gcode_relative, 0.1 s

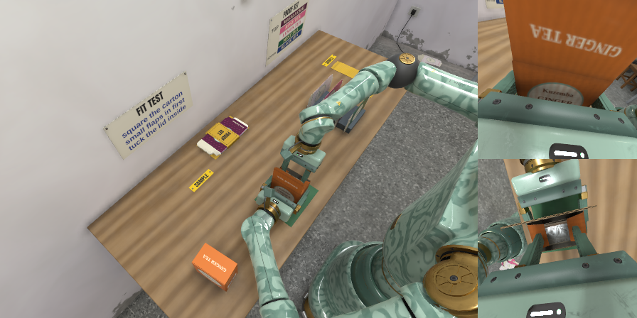R 464 104 126, -2 26 -96, 100 6 -1, 54. L 464 98 66, 7 -98 -18, -100 -7 1, 103. Base. Camera 320 523 847, 36 -42 -83, -76 -65 0

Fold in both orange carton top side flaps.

T1 G91 G1 X-1.2 Y-0.2 Z-1.0 A0.0 B0.0 C0.0 S60.4
T2 G91 G1 X0.0 Y0.0 Z0.0 A0.0 B0.0 C0.0 S99.2
